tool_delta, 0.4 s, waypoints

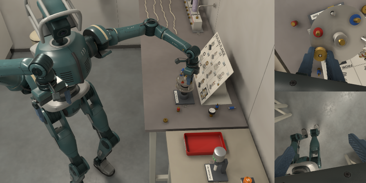R -329 794 749, 0 100 0, -69 0 -73, 110. L 277 1159 1300, 0 100 0, 52 0 86, 24. Base. Camera 1337, -2 69 73, 100 3 0

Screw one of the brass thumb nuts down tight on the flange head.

R500500499 L500500500500499500515 B500500500
